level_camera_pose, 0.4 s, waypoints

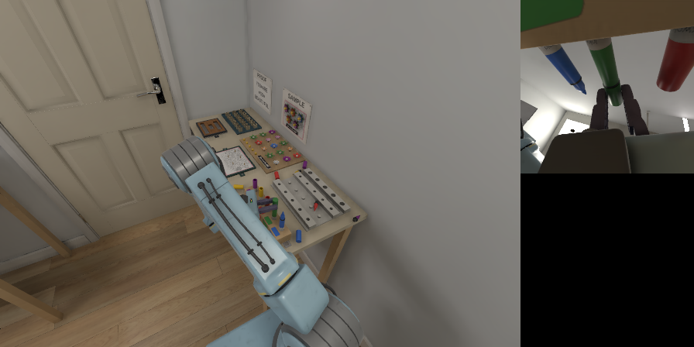R 44 569 479, 97 -20 11, -12 -3 99, 19. Camera 664, 0 66 75, 100 0 0
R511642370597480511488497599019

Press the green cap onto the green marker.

R511641370598483512488499599008
